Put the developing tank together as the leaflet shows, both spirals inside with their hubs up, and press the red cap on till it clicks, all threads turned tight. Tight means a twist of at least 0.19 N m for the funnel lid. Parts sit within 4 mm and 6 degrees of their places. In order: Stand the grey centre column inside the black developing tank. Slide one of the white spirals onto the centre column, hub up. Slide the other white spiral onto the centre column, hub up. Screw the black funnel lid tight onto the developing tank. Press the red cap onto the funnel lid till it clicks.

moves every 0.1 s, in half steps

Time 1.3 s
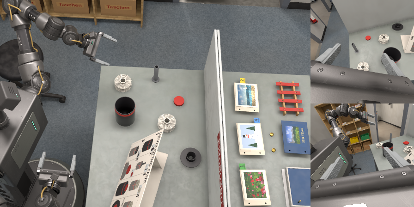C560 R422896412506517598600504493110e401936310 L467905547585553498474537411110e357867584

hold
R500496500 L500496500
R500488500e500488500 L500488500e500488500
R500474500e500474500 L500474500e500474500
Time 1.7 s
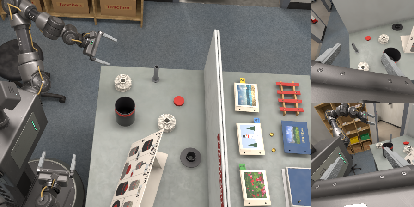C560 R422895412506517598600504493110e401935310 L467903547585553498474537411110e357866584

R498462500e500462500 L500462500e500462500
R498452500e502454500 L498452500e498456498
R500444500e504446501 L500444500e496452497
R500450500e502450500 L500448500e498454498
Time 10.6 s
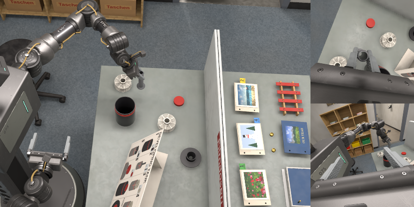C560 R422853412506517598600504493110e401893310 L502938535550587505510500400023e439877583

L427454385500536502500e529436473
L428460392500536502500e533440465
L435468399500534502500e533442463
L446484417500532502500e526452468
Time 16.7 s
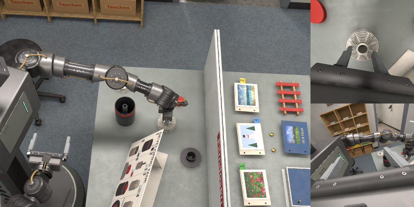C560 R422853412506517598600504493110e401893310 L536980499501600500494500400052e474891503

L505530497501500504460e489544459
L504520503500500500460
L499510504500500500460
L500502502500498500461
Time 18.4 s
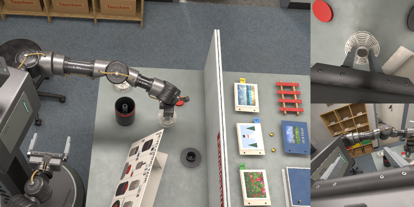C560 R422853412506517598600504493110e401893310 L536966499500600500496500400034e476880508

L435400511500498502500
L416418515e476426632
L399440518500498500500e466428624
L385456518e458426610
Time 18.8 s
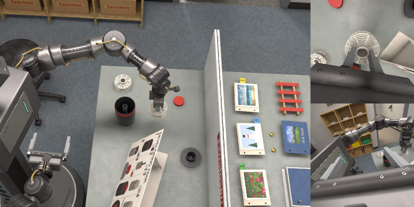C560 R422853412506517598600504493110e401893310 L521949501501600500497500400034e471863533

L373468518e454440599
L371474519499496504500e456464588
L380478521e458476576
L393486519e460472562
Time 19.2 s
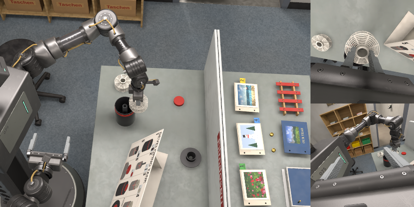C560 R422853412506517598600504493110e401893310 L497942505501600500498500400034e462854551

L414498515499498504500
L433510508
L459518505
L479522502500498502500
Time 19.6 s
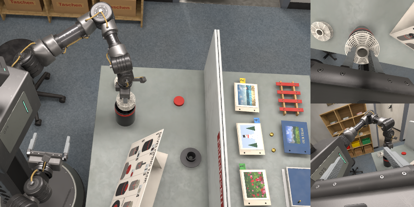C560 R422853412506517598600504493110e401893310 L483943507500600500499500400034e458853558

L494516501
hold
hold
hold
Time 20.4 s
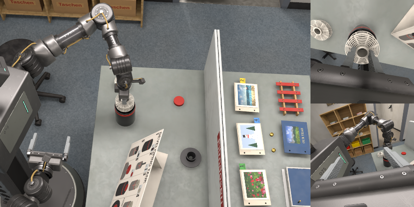C560 R422853412506517598600504493110e401893310 L482947507500600500500500400034e458855558

L500530502
L502528500
L500528500
L500532500
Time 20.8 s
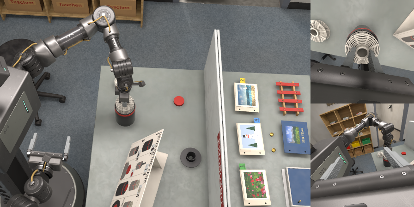C560 R422853412506517598600504493110e401893310 L482953507499600500500500400034e460858558

L500548500
L500566500e512530490
L500580500e514548488
L500586500e512566492
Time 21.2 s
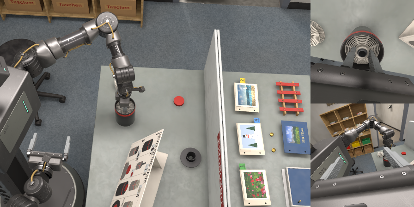C560 R422853412506517598600504493110e401893310 L483966507499600500500500400034e462865556

L498584500
L498574500
L500550500
L500532500
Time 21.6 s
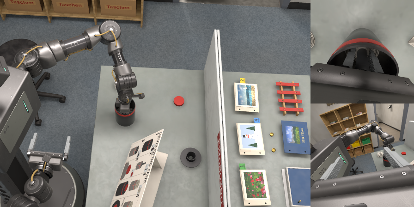C560 R422853412506517598600504493110e401893310 L483980507499600500500500400034e464876554

L498514500
hold
hold
L500500500500500500512
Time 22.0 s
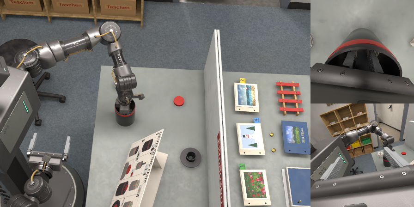C560 R422853412506517598600504493110e401893310 L482981507500600500500500400034e464877554

hold
hold
hold
L500496500
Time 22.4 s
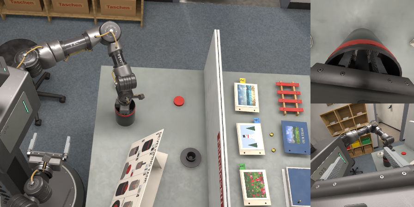C560 R422853412506517598600504493110e401893310 L482981507500600500500500400046e464877554

L500480500500498500500
L500456500500494500500
L500420500500488500500
L498394502500484500500
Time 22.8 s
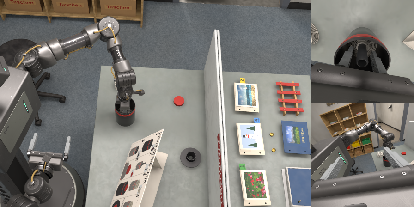C560 R422853412506517598600504493110e401893310 L483970507500600500505500400046e463873556

L498382510500480500500e477430528
L497386526500476500518
L494420556500476502500
L491464584500476502500
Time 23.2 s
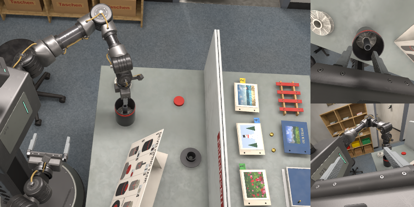C560 R422853412506517598600504493110e401893310 L482951514500600499521499402060e456861563

L489512608502476502500
L491540618502478500500
L488556624502478500500e434536571
L488558622500480500500
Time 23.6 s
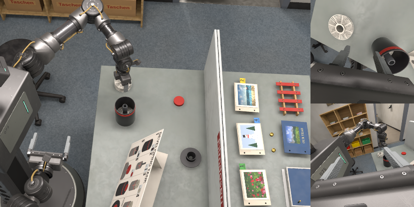C560 R422853412506517598600504493110e401893310 L479959538499600500536500407064e444867578

L488554612500482500500
L487550603500482498500
L492538580502486498500
L494526554502492498500
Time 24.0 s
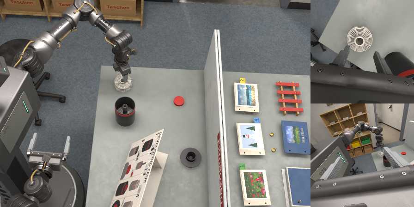C560 R422853412506517598600504493110e401893310 L477967556500600500546500411064e432873588

L500510524
L499504508500498500500
hold
hold
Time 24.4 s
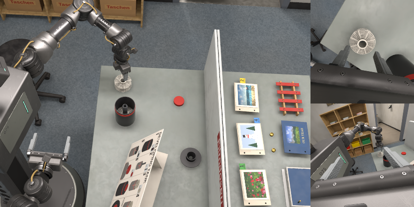C560 R422853412506517598600504493110e401893310 L477969559500600500547500412064e431874589

hold
L500520498500500500489
L500540498
L500558498
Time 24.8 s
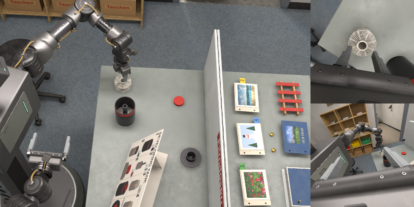C560 R422853412506517598600504493110e401893310 L477974559500600500547500412053e432875588

L500564498
L500554500e512526490
L498536502e507522495
L498518500e502514498
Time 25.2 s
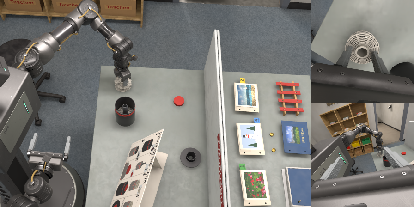C560 R422853412506517598600504493110e401893310 L477984559500600500547500412053e435879586

hold
hold
L500498500500500500460
L500500500500500500460
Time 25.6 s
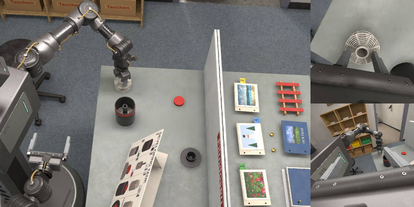C560 R422853412506517598600504493110e401893310 L477984559500600500547500412053e435880586

L500500500500500500460
L500500500500500500460
L500498500500500500464
hold
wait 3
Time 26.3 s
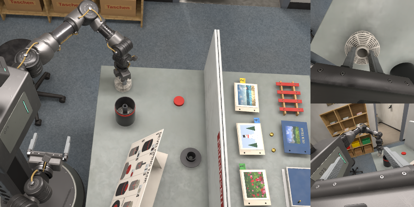C560 R422853412506517598600504493110e401893310 L477984559500600500547500412034e435880586

hold
L500480500500502500500
L500456500500506500500
L500422500500512500500
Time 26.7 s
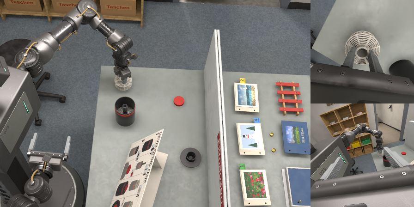C560 R422853412506517598600504493110e401893310 L477979559500600500545500411034e434879587

L498398500500516500500
L501378496500518500500
L499376492500520500500
L502392478502520502500e503460496
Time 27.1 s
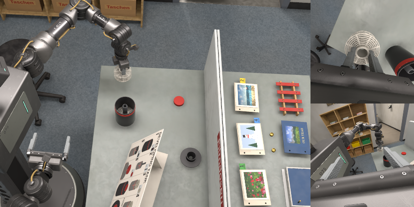C560 R422853412506517598600504493110e401893310 L477955558501600499533499405034e428874590

L503412462502520502500e517444487
L507432440502520500500e534436471
L510454412500520500500e548440458
L510478386500522502500
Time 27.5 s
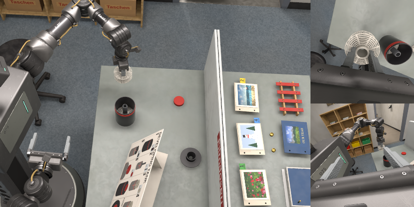C560 R422853412506517598600504493110e401893310 L479943544500600500519500402034e434862585

L511498372500522502500
L511510372500520500500
L511512380498518500500
L509512396498514500500e560482425
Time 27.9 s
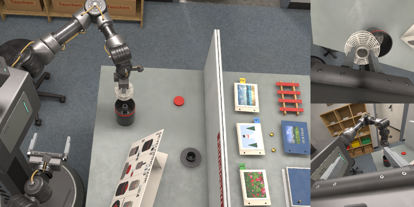C560 R422853412506517598600504493110e401893310 L481945519500600501506501400034e450856570

L507510418498512500500
L505506440498508500500
L503504460500506500500
L502502476500504500500
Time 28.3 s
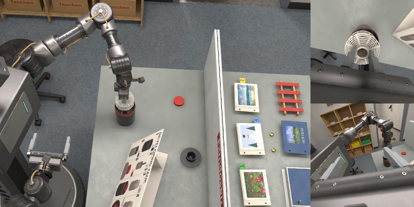C560 R422853412506517598600504493110e401893310 L482946508500600501500501400034e458854559

hold
hold
hold
hold
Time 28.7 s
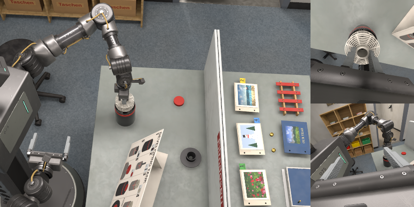C560 R422853412506517598600504493110e401893310 L482946507500600500499500400034e458854558

L500510500
L502522500
L502528500
L500526500
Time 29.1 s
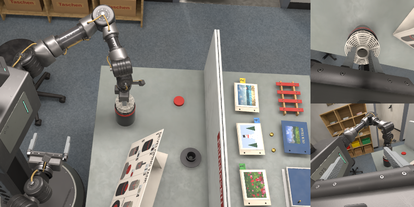C560 R422853412506517598600504493110e401893310 L482950507500600501499501400034e459856558

L498526500
L500530500
L500544500
L500558500
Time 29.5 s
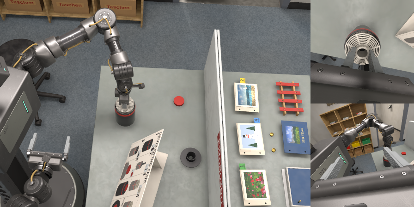C560 R422853412506517598600504493110e401893310 L482958507500600501499501400034e461860557

L500564500
L500562500
L500548500
L500530500e501532504
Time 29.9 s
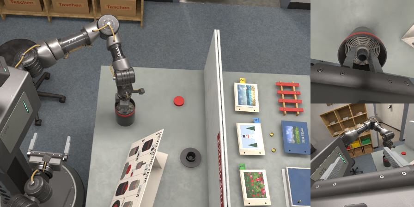C560 R422853412506517598600504493110e401893310 L483969507500600501499501400034e463868555

L498512500e499520504
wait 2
L500500500
hold
L500500500500500500512
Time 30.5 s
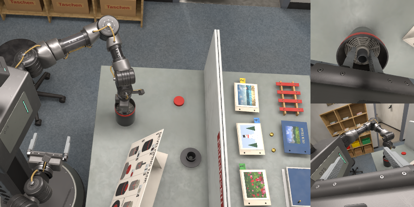C560 R422853412506517598600504493110e401893310 L482970507500600501499501400034e463871556

hold
hold
hold
L500494500500492500500
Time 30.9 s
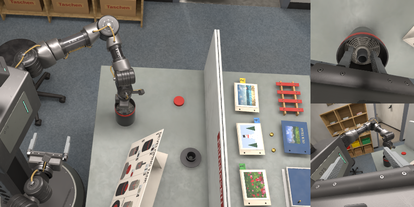C560 R422853412506517598600504493110e401893310 L482970507500600500499500400046e463871556

L500486500500480500500
L500474500500462500500
L500464500500444500500
L504456501500428502500
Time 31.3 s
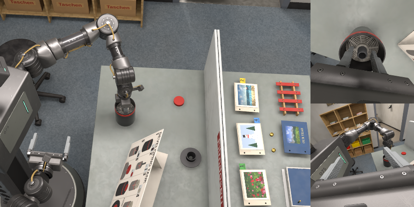C560 R422853412506517598600504493110e401893310 L482966507500600500523500403046e462869557

L510454500498420502500e492480509
L520458502497416504500e495482503
L528466501497414504500e498486500
L538472501495416505532e497490504
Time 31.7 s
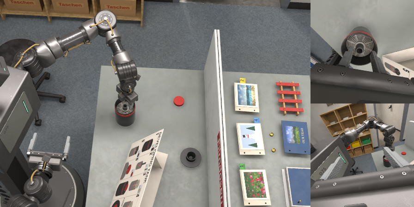C560 R422853412506517598600504493110e401893310 L486957507498600498573500431046e461865558

L547478500493414503500
L551480501491416503500
L552482503491416503500
L555482502492416501500
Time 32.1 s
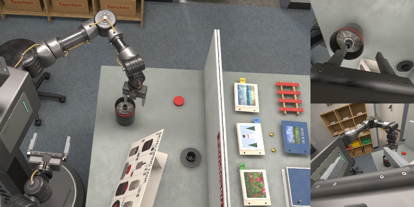C560 R422853412506517598600504493110e401893310 L496953508499600491599500484078e460866559

L555482502492416499500
L555480502492416497500e500500500
L556480504491416496500e500500500
L556480504493416495500e503498494
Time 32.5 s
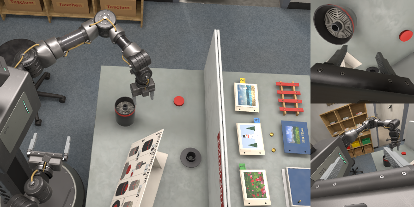C560 R422853412506517598600504493110e401893310 L507949508507599487591499542078e460866558

L556482504493416493500e506500491
L556482504493414493500
L556482506495416493500
L554482506497418491500
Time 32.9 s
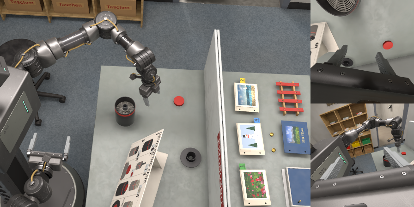C560 R422853412506517598600504493110e401893310 L518945510518598490552499585078e462866556

L552482505497422491500
L542484505499436492500
L530488505499454494500e510490477
L518494503501472496500e505484485
